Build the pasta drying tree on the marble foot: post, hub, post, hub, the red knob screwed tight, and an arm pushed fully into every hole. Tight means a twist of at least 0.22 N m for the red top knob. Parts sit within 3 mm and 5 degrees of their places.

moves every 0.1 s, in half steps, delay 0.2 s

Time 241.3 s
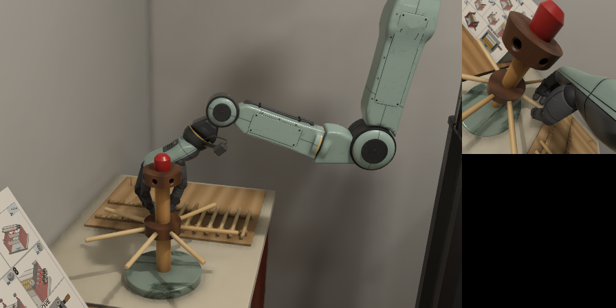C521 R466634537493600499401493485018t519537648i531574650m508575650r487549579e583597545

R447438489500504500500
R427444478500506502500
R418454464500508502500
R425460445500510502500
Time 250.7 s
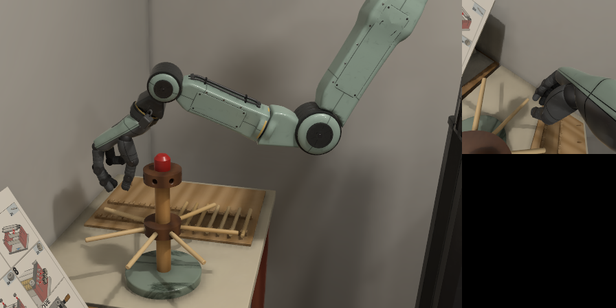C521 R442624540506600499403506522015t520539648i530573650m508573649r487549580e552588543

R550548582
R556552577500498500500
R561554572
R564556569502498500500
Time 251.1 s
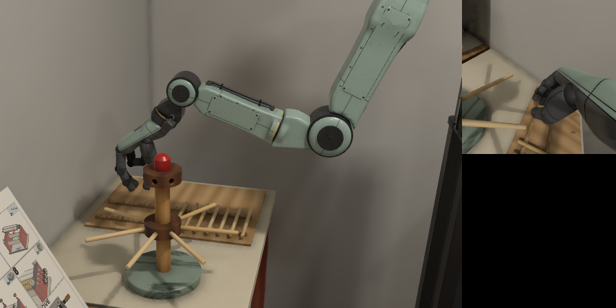C521 R452633560507600498402507520015t519539648i530573650m508573649r487549580e561592549

R566560561
R561562554
R546554538500500500500
R529544524
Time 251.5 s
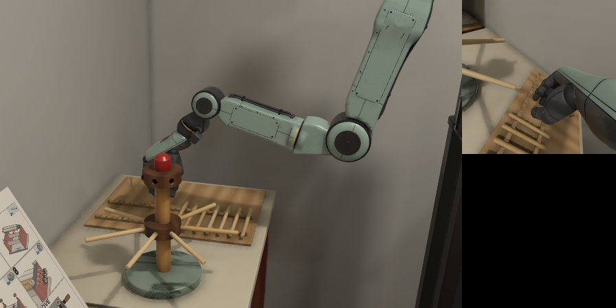C521 R467647577507600499402507518015t519539648i530573650m508573649r487549580e577596550

R514526510
hold
R500500500
hold
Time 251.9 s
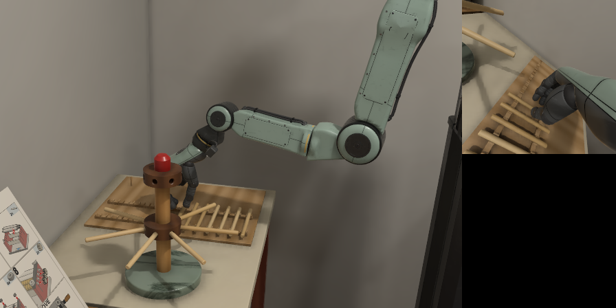C521 R473655581506600498402507518015t519539648i530573650m508573649r487549580e580596550

R500502500
R500516498
R499532498500498498500
R498534500
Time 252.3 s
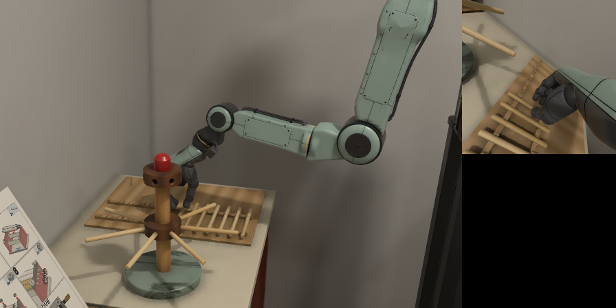C521 R473657581507600499402507518015t519539648i530573650m508573649r487549580e580596550

R500528500
R500516500
hold
hold
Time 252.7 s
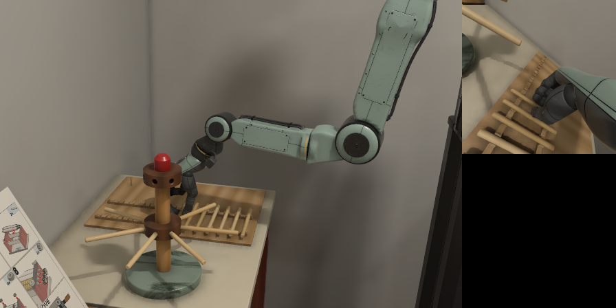C521 R473663581508600499402508517014t520541648i530573650m508573649r487549580e579596550

hold
Rt500501501i500495500m500497501
Rt500503501i500494500m500496501
Rt500504500i500493499m500495500
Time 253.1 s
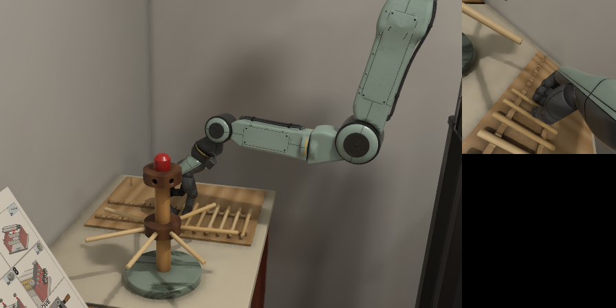C521 R473663581507600499402508517013t520541648i530572651m508573650r487549580e579596550

Rt500505500i500493500m500494500
Rt500500499i500498499m500497499
Rt500508498i499495498m500497498r500500499
Rt501516495i498492496m500494496r500500496
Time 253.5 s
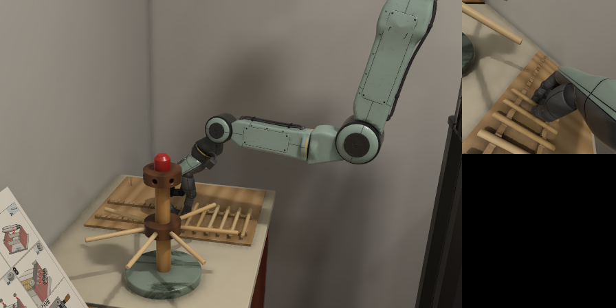C521 R473663581507600499402507517007t520542649i531568652m508568651r487549580e579596550

Rt502521493i498490496m499492496
Rr500500496
Rt502519493i498490496r500500497
R500492500r500500497
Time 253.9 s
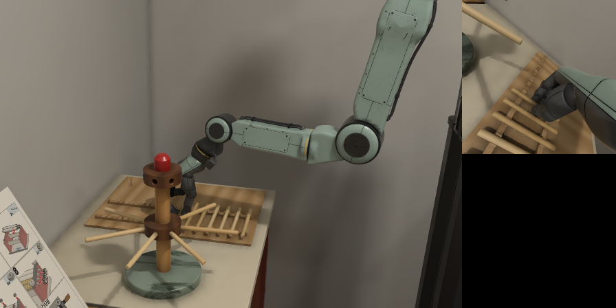C521 R473663581507600499402508517005t520544649i531568650m508568650r487549576e579596550

R500478500r500501497
R500468500
R500468500r500501497
R500478500
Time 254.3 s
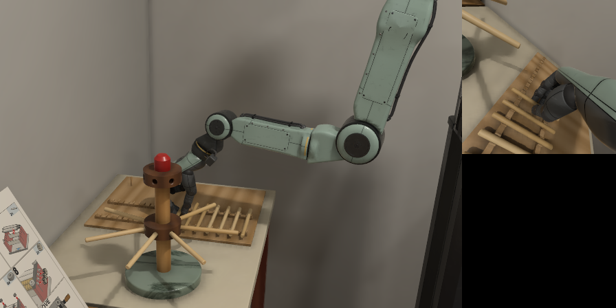C521 R473659581507600499402507517004t520544648i531567650m508568650r487550572e579596550

R500490500r500501497
hold
hold
R483482492
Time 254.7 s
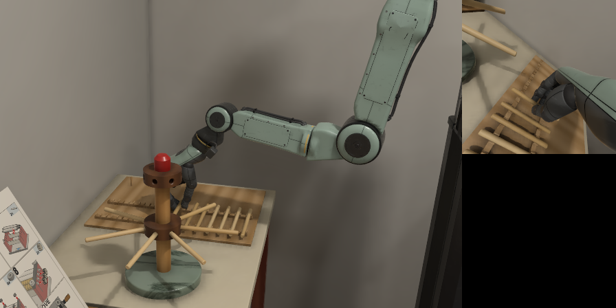C521 R473656581507600499402507517004t520544648i531567650m508568650r487551568e579596550

R466462479500502502500
R449448463
R441444447502502500500
R437440436
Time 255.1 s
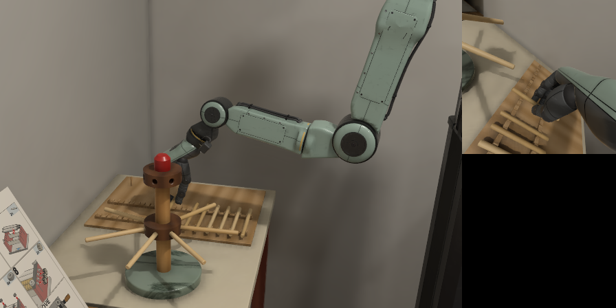C521 R468650578507600499402507518004t520544648i531567650m508568650r487551568e577596551

R443440429500502500500
R451442422500504500500
R458444418500504500500
R463446413500504502500
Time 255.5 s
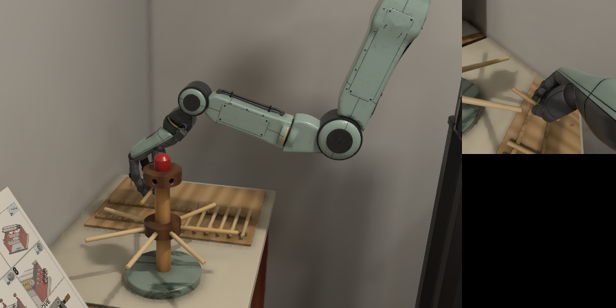C521 R455637564506600500402506520004t520544648i531567650m508568650r487551568e566594549

R470448411501504502500
R477450408501504502500
R481450407
R488452405501502502500
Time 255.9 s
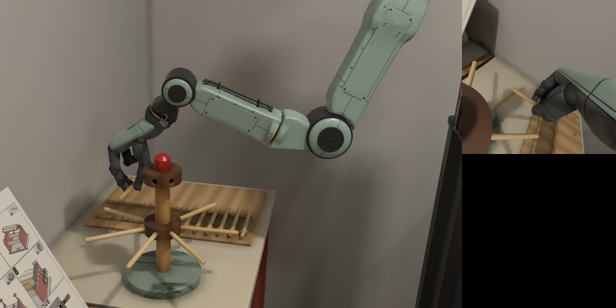C521 R447625544505600501403505524004t520544648i531567650m508568650r487551568e558591544

R491452401501504504500
R499456401501504504500
R503458400501504504500
R510460399501504504500
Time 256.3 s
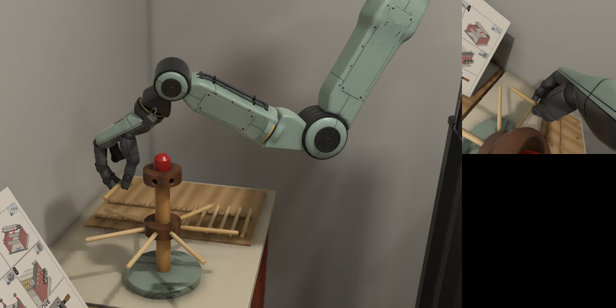C521 R445614520502600502404501527004t520544648i531567650m508568650r487551568e552588534

R516460401501502504500
R524466401503502505500
R532470403503502505500
R545480414501502504500
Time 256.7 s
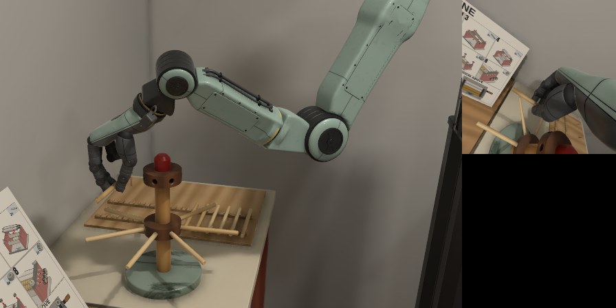C521 R448605498498600503404497529004t520544648i531567650m508568650r487551568e550585524

R557492434500502502500
R549510475500502500500
R532520512500502500500
R514516520
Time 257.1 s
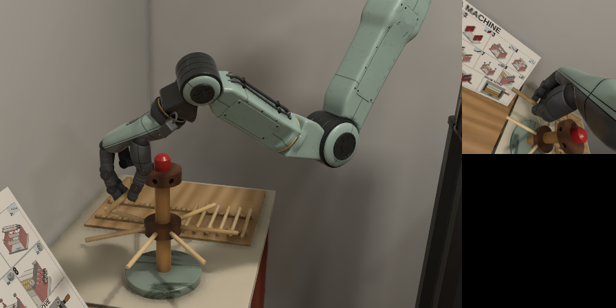C521 R458603484495600504405494531004t520544648i531567650m508568650r487551568e554586519

hold
hold
hold
R503500505
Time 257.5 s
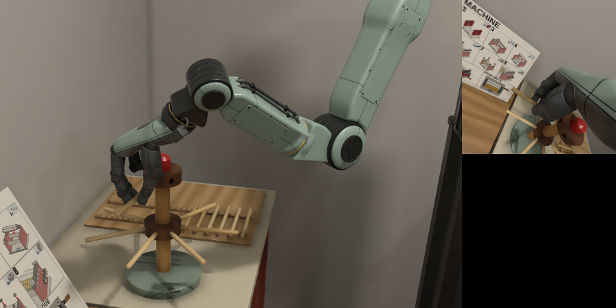C521 R460605487495600504405494531004t520544648i531567650m508568650r487551568e558588521

R505502514502500500500
R507502520
R507500522
R507500524
